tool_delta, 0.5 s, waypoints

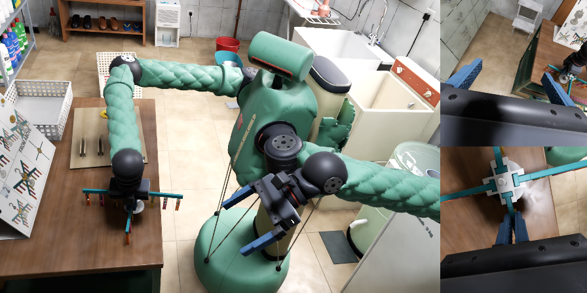R -166 857 737, -1 99 17, 100 0 6, 7. L 112 577 467, -75 62 -22, -29 -2 96, 110. Base. Camera 1770, 8 62 78, 99 -13 0

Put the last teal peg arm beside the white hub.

R500500502500500500537 L500500500
